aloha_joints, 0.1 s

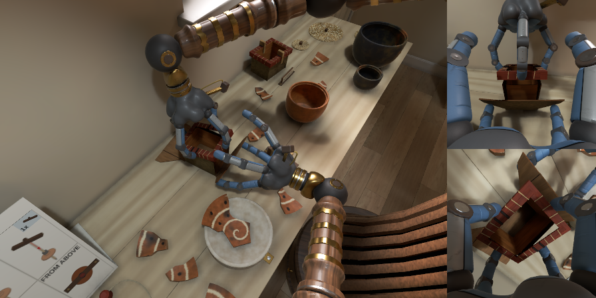R joints 20 71 -87 64 85 -94 -34, 740 -72 116, -28 6 -96, 22 98 0, 110, tips 0 -63 179, 78 3 178, -1 67 179, -79 3 179. L joints 33 52 -131 107 -53 -85 -117, 637 -45 131, 97 -22 0, -16 -69 71, 195, tips 0 109 179, 110 0 179, 0 -111 179, -114 0 178. Torso joints 411. Base. Camera 546 334 720, 17 -53 -83, -96 -29 -2
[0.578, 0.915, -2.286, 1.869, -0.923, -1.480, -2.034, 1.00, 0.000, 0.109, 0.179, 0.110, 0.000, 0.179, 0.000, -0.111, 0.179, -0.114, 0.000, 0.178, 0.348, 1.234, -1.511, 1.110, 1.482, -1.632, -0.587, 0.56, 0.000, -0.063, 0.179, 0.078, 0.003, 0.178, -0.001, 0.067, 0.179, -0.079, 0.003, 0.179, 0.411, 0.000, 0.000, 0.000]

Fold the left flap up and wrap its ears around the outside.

[0.579, 0.918, -2.284, 1.876, -0.921, -1.481, -2.039, 1.00, 0.000, 0.110, 0.179, 0.110, 0.000, 0.179, 0.000, -0.110, 0.179, -0.110, 0.000, 0.179, 0.345, 1.234, -1.512, 1.104, 1.484, -1.635, -0.590, 0.48, 0.000, -0.047, 0.176, 0.033, 0.012, 0.169, -0.001, 0.020, 0.163, -0.032, 0.012, 0.170, 0.411, 0.000, 0.000, 0.000]
